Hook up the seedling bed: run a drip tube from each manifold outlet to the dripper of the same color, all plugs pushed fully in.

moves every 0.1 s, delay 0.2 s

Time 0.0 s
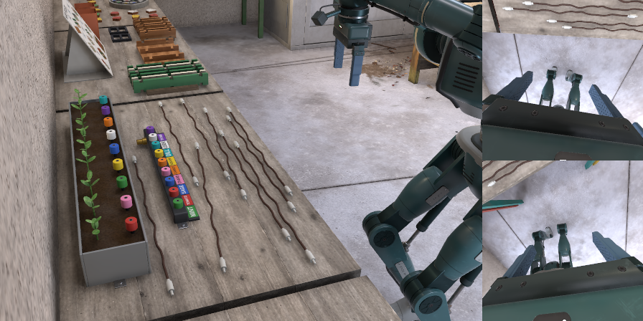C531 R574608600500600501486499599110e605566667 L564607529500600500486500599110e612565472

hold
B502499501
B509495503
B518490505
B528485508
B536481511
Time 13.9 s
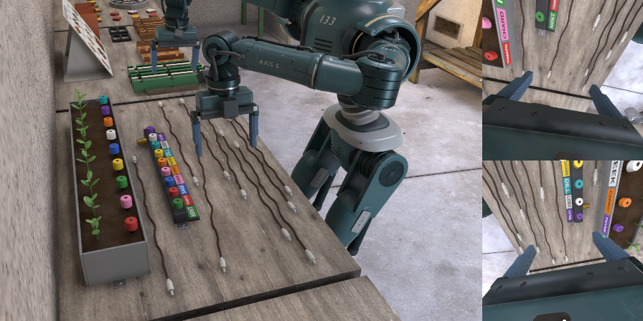C531 R452631599490599507408493462110e478580666 L494632482502600492595500532110e562584459

hold
R500500500500500499500
R500500500
hold
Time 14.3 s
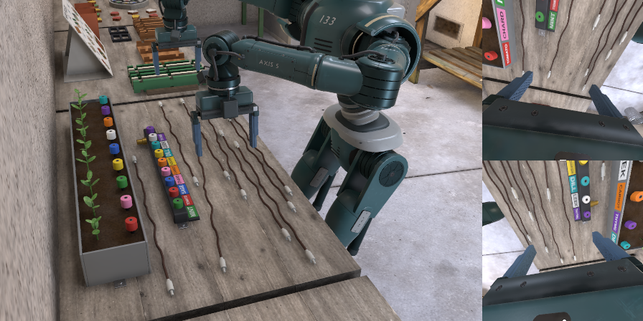C531 R454632599497600508405499468110e478580665 L494632482503600492595500532110e562584459

hold
R496506494499500501460 L496505494499500501460
R491512488498500502460 L492512488498500501460
R488518482498500503460 L488518482497499502460
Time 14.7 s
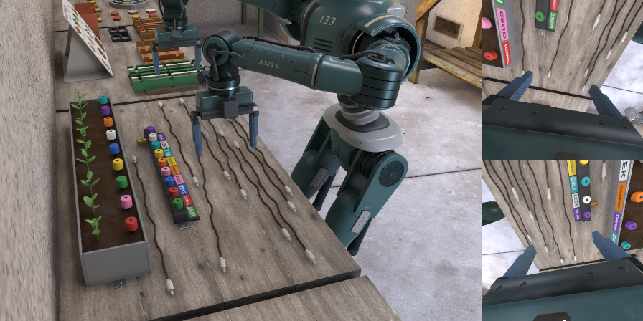C531 R454632599497600508405500468110e478580665 L494632481502600491595501532109e562584459

R486522478497500503460 L485521479497499503460
R485523476496500503460 L485522478496500503460
R484523477497500504460 L485522477496500503460
R484523477497500504460e495508481 L485522478496500504460
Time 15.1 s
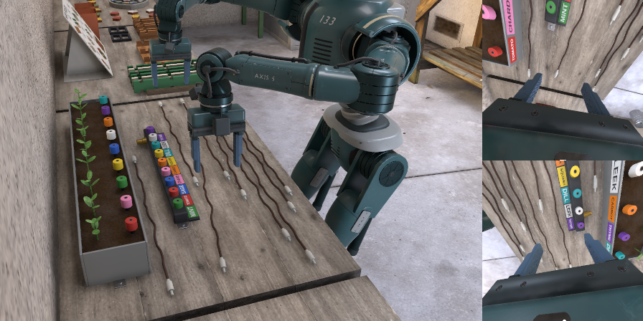C531 R448640590493600504405495468076e476584660 L488640473499599487594505533072e561587459

R484523476496500504460 L485522478496499504460
R484522477496500504466 L485522478496499504500
R485523477497500504500 L484522477496500503500
R485523477497500504500 L485522477496500503500
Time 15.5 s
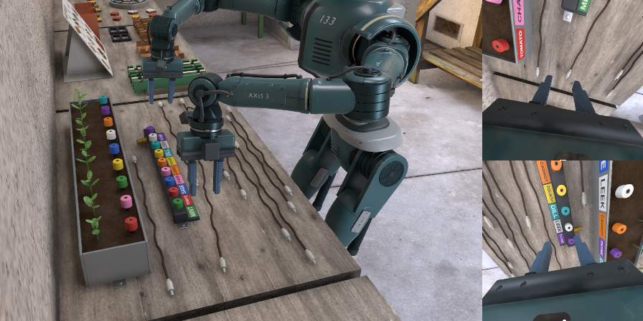C531 R441650580488599500406488468040e473588651 L482649464494598481594512533036e559591460

R485523477497500504500 L485522478496500504500
R484523477497500503500 L485522478496500504500
R484523477497500503500 L485522478497499503500
R485523478 L485523479e486507507
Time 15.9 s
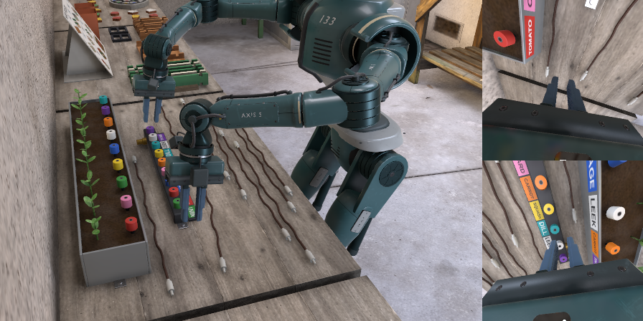C531 R435660570482598496407482469019e472594642 L475659454490596476593518532019e555595461

R486523479e503513471 L486523480
R488525480e505513470 L487523481
R489525482e507515473 L489526484
R493524489e506515480 L493524490
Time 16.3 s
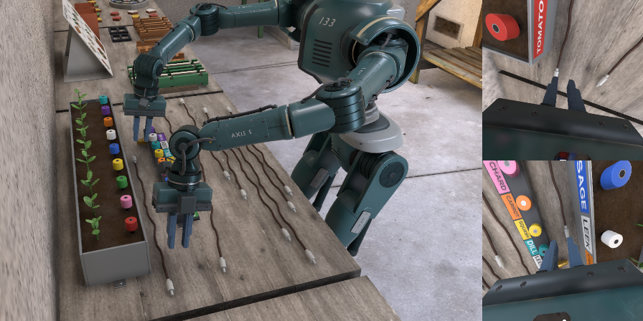C531 R428670561481598494407480469019e473601630 L468669444488596474592520533019e549599464

R496518496 L497517496
R499510499 L500508499
L500503500
hold
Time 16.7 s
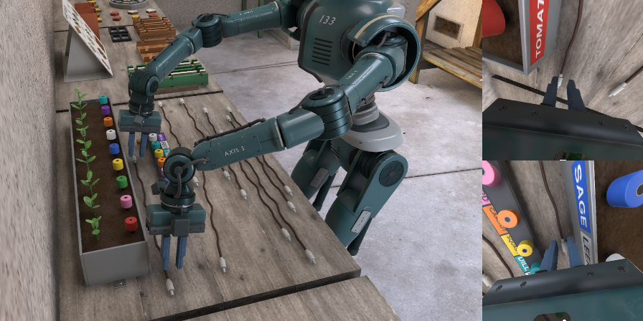C531 R425680557481598494407480469019e475607621 L466678441488596474592520533019e544604468

L500500500
R500499502 L500499499
R497500508 L501500492500501500500
R494502514 L501503486
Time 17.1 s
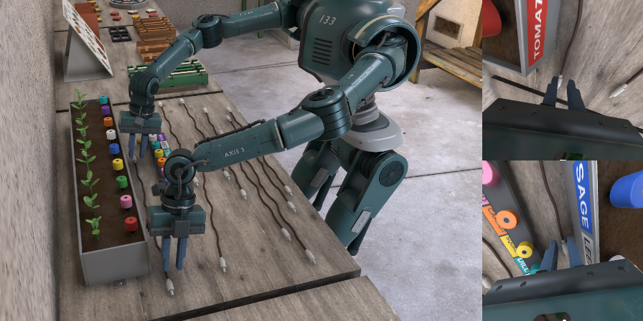C531 R426680557480598494407479469019e476608621 L466678441488596474592521533019e543604468

R493509513 L499510486500501500500
R494515509 L497515490
R495516504 L497516494500501500500
R497514500 L498514498
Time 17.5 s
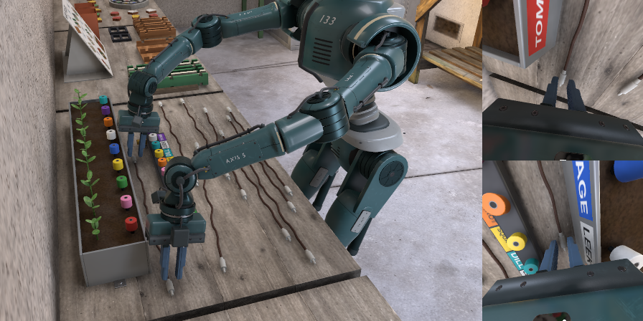C531 R423682562480598494407479469019e475608624 L466681435488596474593521532019e542606469

R498509499 L498509500
R499506499499501500500 L499505500
L499505499
R499506499500500500500
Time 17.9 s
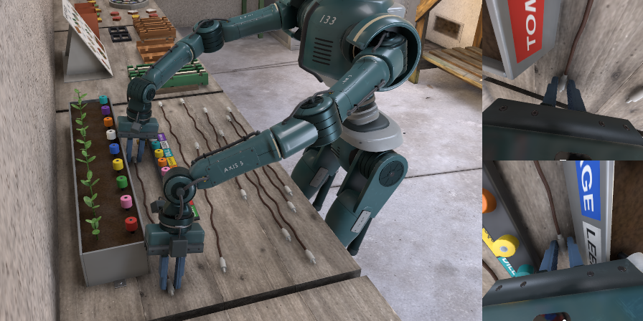C531 R422686562480598494407479469019e476612623 L465685434487596474593521531019e540610472

hold
hold
R499505500500500500481 L499505500499500500481
hold
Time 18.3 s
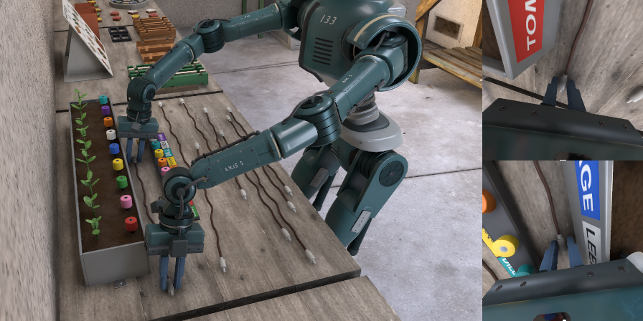C531 R422686562480598494407479470019e476612622 L465685434487596474593521531019e539610472

R498505499 L498505499500500500500
hold
hold
hold
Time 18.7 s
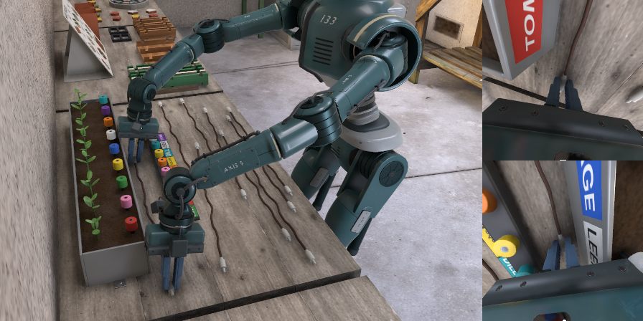C531 R422687562480598494407479470011e476612623 L465685434488596474593521531011e539610472

R501492500 L501492500
R504478502 L504477502
R508460504e492474518 L508460504
R512453509e493469524 L512453508
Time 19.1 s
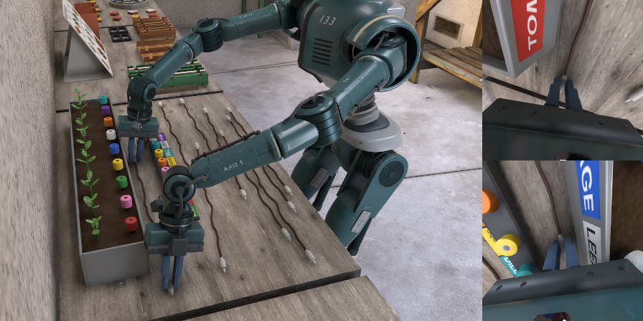C531 R422684562480598493407479470011e476611624 L465683434488596474593520531011e540610471

R516458520 L517458518
R520468531501500498500 L520468530501500498500
R522482540502500496500 L523482540501499496500
R523494546502500494500 L524494545502499494500
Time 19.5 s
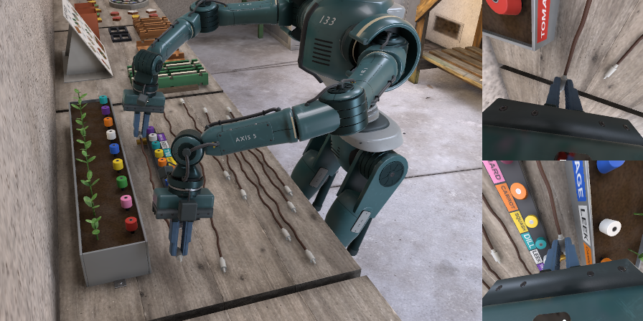C531 R427668566480598493407479470011e472600635 L470667439487596474593521531011e550599463

R523502548502500493500 L524502547503499493500
R523503549503499492500 L523503549503499493500
R524504549503499492500e511496542 L523504550502499493500
R524506548503500493500e513497541 L523507548502500493500
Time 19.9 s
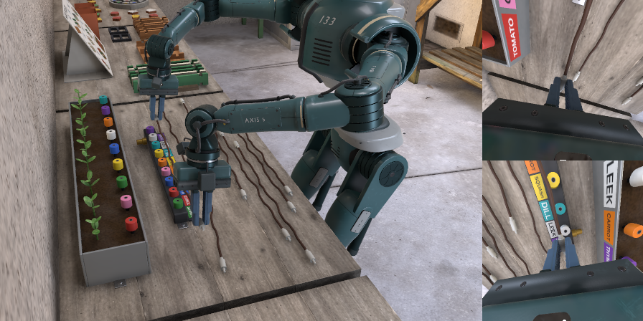C531 R438664588488599496406487469011e474597655 L481662460496597477594512532011e557596460

R522515545502500494500e514502536 L522516545503500493500e492502503
R519525540502500494500 L520525540503499494500e491505504
R512532527 L514532528
R507537515 L508538516
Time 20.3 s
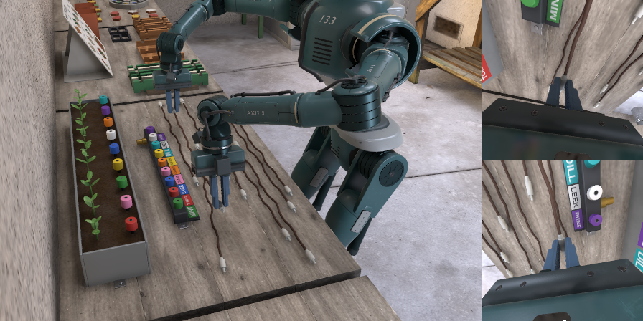C531 R448669608498600499405498468011e479596672 L491667480505598480594502533011e555596461

R503534505 L503535506
R500526501 L501527501
R499517500 L500518500
R500510500 L500511500
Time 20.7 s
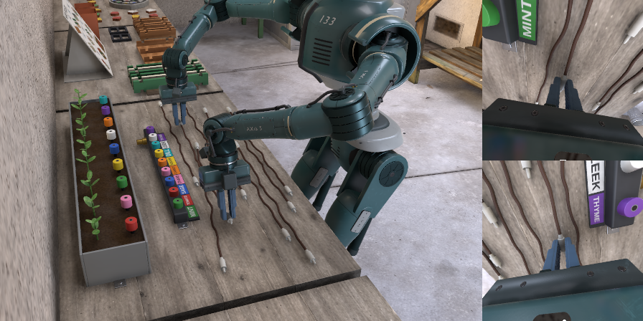C531 R451683614500600500405500468011e482602677 L494681486507598481594500534011e552602462

hold
R500501500 L500501500
hold
hold
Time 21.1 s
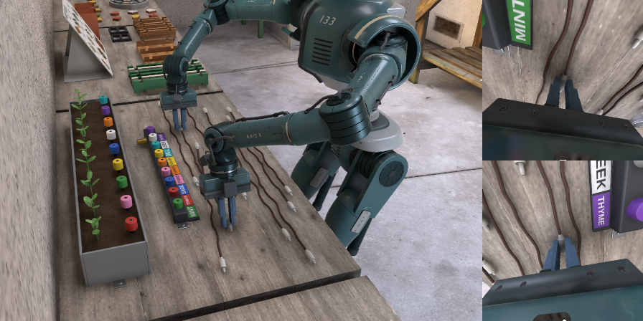C531 R451687614500600500405500468011e481604676 L494685486507598481594500534011e552604463

R500500500500500500510 L500500500500500499510
R500500500500500500508 L500500500500500499508
hold
hold
hold
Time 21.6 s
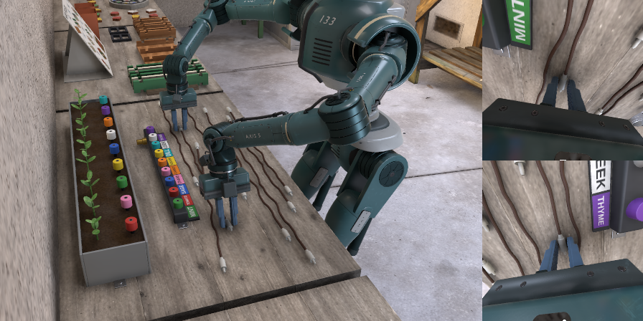C531 R451687614500600500405500468019e481604676 L494685486508598481594499534019e551604463

hold
R500496500504500501500 L500496500497500499500
R500492500509500503500 L500491500493500498500
R500488500513500504500 L499487500490500497500
R500485500515500505500 L500485500489500496500
R500483500516500506500e489487475 L500484500489500496500
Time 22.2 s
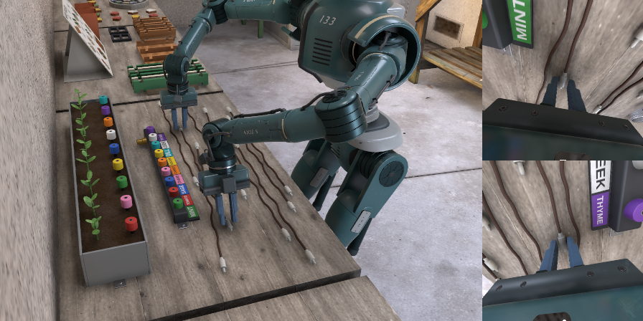C531 R451684614497600508405500468019e480603674 L494683486510596474594500534019e550604464

R500483500517500506500 L500484501488500496500
R501483498517500505500 L499484502488500496500
R501485496517500505500 L499485504488500496500
R503490493517500506500 L499490507488500496500e478493517
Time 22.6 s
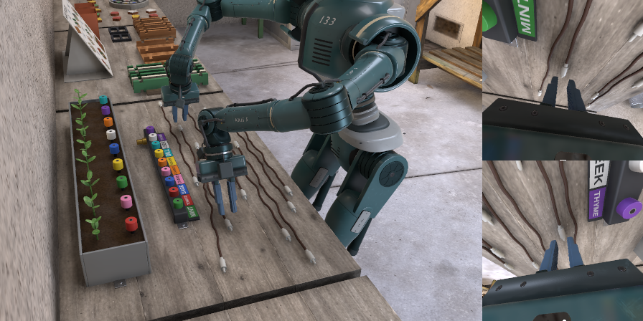C531 R451677614489594532405500468019e476599664 L494676486515589458594500534019e543601468

R505496491516500505500 L498496510488500495500e478498519
R504503492516500505500 L498504509488500495500e478507521
R503510495516500505500 L499511507488500496500e481510520
R502513497512500504500 L500513503491501497500
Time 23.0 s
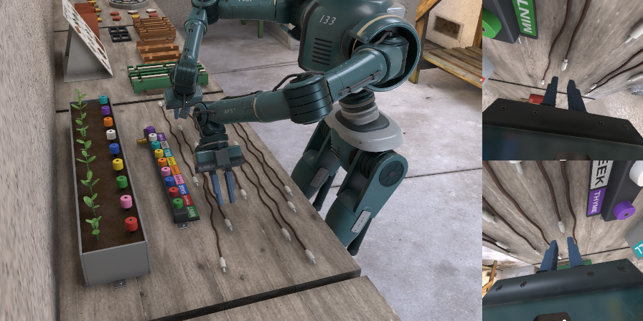C531 R453674611482582554405500469019e473597649 L493672490521579443594500534019e535599474

R500510498508500503500 L499510501494500498500
R501506500 L501507500
hold
L500500500
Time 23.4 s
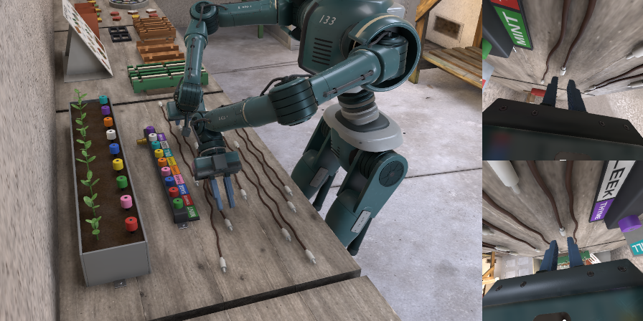C531 R453678609478571567405500469019e472602637 L493678491524571433594499534019e528603481

hold
R499501501 L500501500
R497505504 L500504496
R496508508 L501508491
R495511510 L502512489
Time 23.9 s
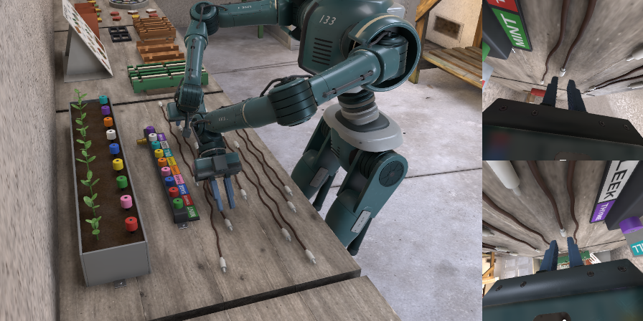C531 R453679610478571567405500469019e473602637 L493678491524571434594500534019e528604482

R495512509 L503514490500499500500
R497512506 L502513493
R498511503 L501511496
R499508501 L500508499
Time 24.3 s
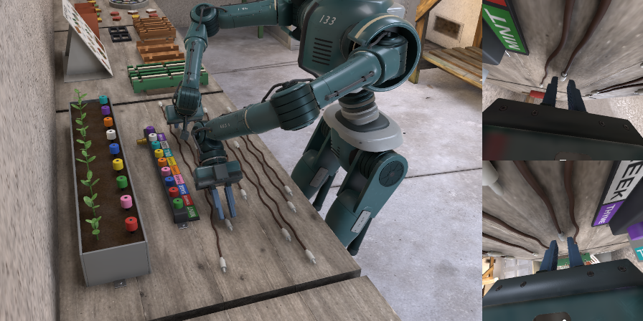C531 R451683613478571567405500469019e473604639 L494683487525571434594500534019e529606480

R500505500 L500505500
hold
hold
R500504500500500500481 L500505500501500500481
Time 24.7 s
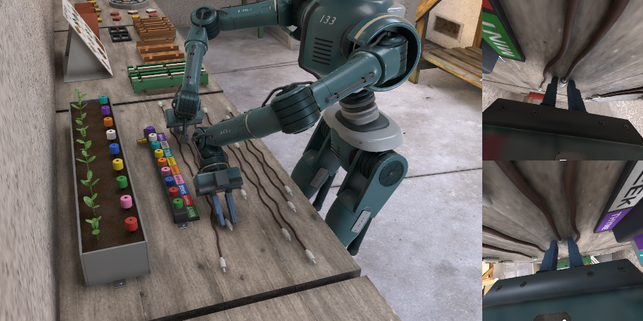C531 R451686614478571567405500469019e473606639 L494685486525570433594500535019e529608481

hold
hold
L499505500
hold
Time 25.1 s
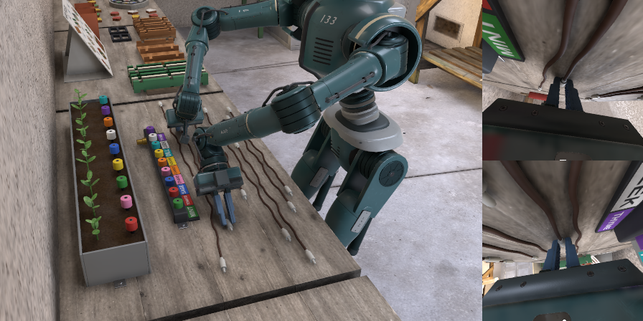C531 R451686614478570568405500469012e473606638 L494685486525570433594500535011e529608481

hold
R498495499496500499500 L499496500504500501500
R498486499492501498500 L499487500507499503500
R499479500488503497500 L500479500511496507500
R501478500485505497500 L501478501513495509500
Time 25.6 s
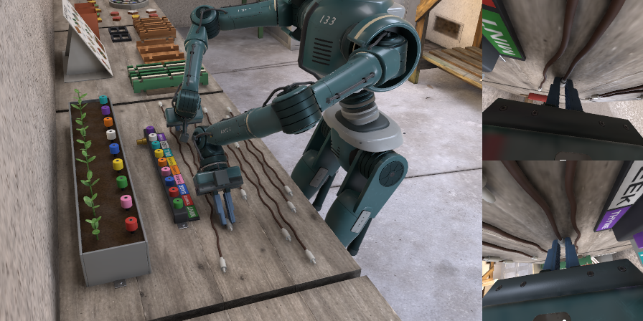C531 R451685614479573565405500469011e473606640 L494684486524573436594500535011e530607480

R501481500483505497500e503484532 L500481500514495510500
R501484499482505497500e505486533 L499484501514494511500
R501486499483505498500 L500486502514494512500e526490481
R501488498483505499500 L500488502513494513500e526491483
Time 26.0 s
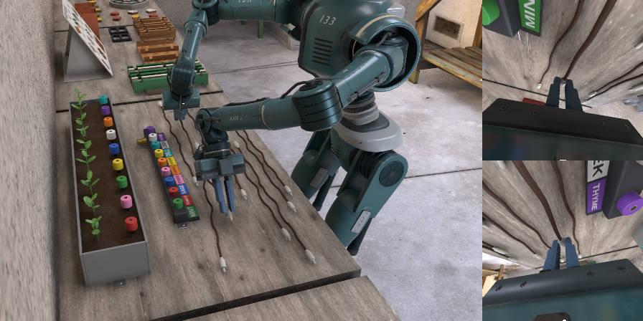C531 R451676614486587547403497476011e473599652 L494675486517587453591505542011e539601471

R501492498483504499500 L500492502512494513500
R501495498483504499500 L499495502512494513500
R501497497483504499500 L498497503512494513500
R501498495483503499500 L498499504511494514500
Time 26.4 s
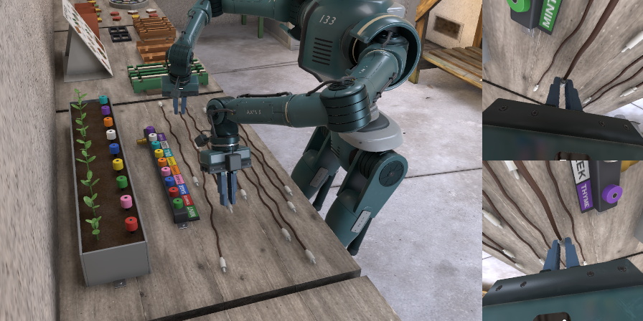C531 R451671613490596527402494483011e477596666 L494671487504595469585513551011e551598463

R501496492483503500500 L497500506511494514500
R501493489483503500500 L495500508512493513500
R501490486484503499500 L492499509511493513500
R501487483484502499500 L491498510511493514500
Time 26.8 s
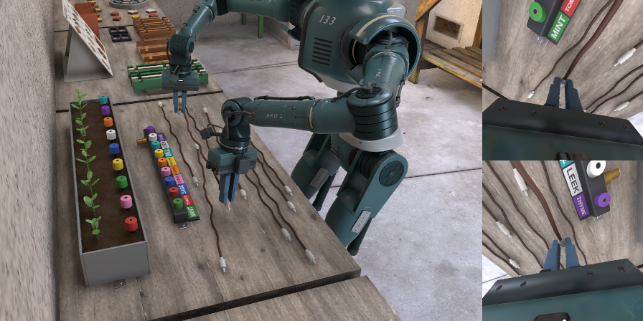C531 R452669610491600499401491491011e481597677 L493670489484598487575520563011e563599458

R500484481484502500500 L490498511511492513500
R500481480484502500500 L489497510511492513500
R500478478484502499500 L487496511511492513500
R500475475484502499500 L485496512511491512500
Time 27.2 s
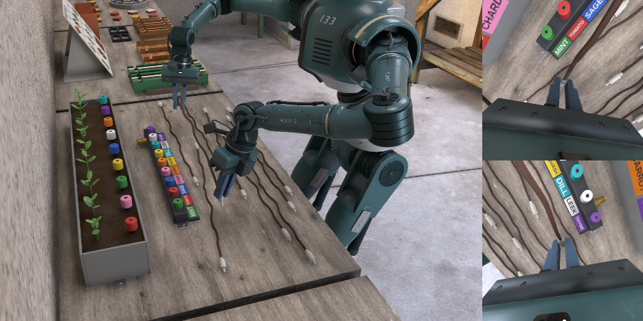C531 R452663603491597476401490496011e485598683 L488669494465594500563523574011e570601456

R498471471484503499500e499495499 L483495514512490511500
R496469467485503498500 L481494515512489511500
R491470461486502498500 L479493517511489510500
R485473456486502498500 L478493518511488509500e488505503
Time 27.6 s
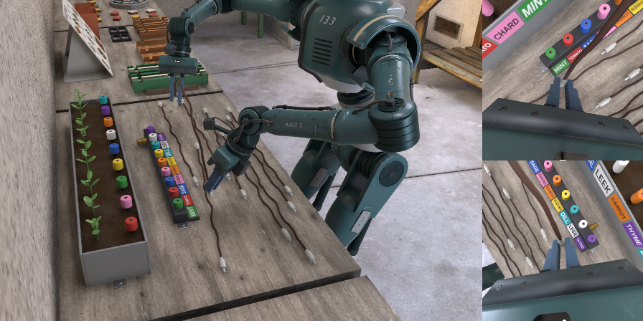C531 R452653593492590456400491501011e486597685 L483667498451587509550520584011e573604456

R478481454488503498500 L477493518510488508500
R473488453489504498500 L477492518508488507500
R469494455491504498500e484506462 L477492518507488505500
R466499456493504499500e485507457 L477492519507488504500
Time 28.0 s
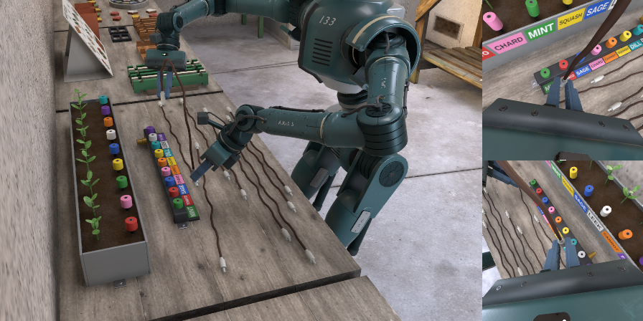C531 R444641572493579439400496507011e480598675 L472664507436576512530510595011e568607457

R465500456494504499500e487507453 L477493519506488503500
R466502456495504499500e490505451 L478495518504488503500
R466504458497504500500e493505447 L478498518503490502500
R469507461 L480501516502493501500
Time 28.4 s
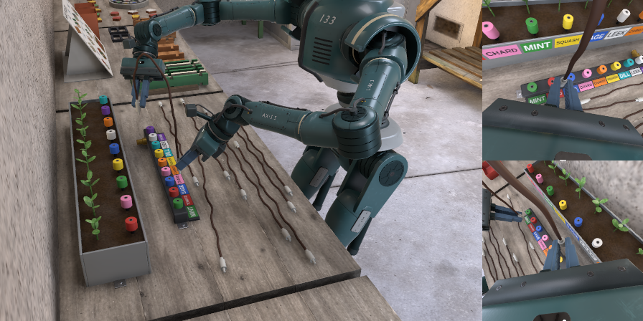C531 R431640555492573432401500512011e474601656 L463661514431572508514503599011e558611461

R477514471 L486506511501496500500
R485520481500501501500 L493512506500499500500
R492518492 L497511502
R497513498 L499507501
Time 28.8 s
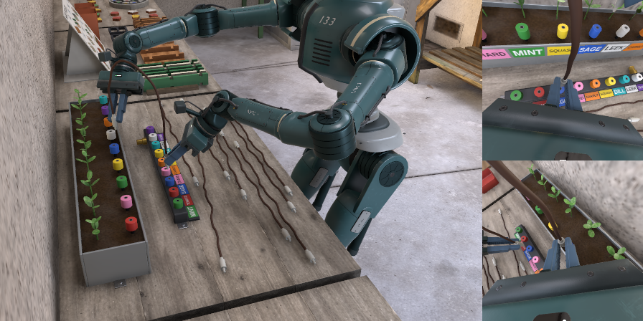C531 R418644538489571430401501515011e473604634 L454662521429571502502500600011e547615467

R500507500
L501501501
R500500500
hold
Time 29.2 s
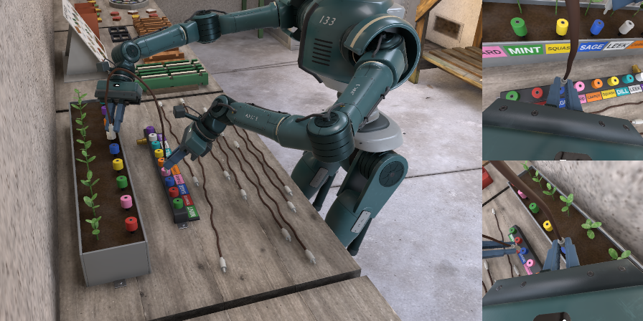C531 R417649536488570430401500516011e474607630 L454665521429571502503500600011e547617468

hold
hold
R500501501 L502501500
R500503502 L503503500
R500505502 L503504500
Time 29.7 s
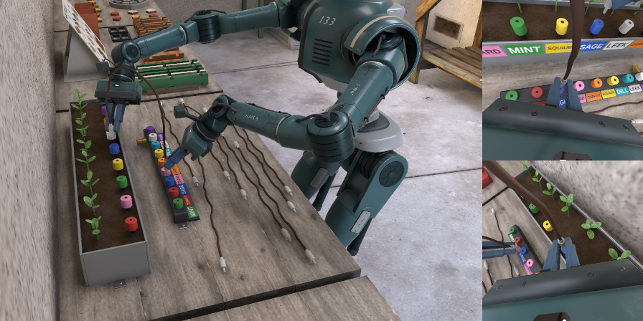C531 R417649536488571430401500516011e474607629 L454665521429571502503500600011e547617468

R500505501 L502504500
R500507500 L500506500
R500510500 L500509500
R500512500 L500512500
